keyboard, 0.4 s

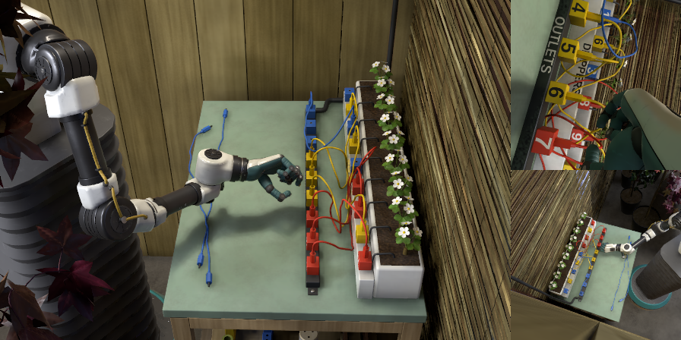R 62 1135 1243, 75 40 -53, 63 -17 76, 13, tips 17 27 106, 17 67 108, 6 44 74, -10 40 66, -21 39 59. Base. Camera 1242, -2 65 76, 100 4 0

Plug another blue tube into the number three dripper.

> d1 B -1 2 0.4
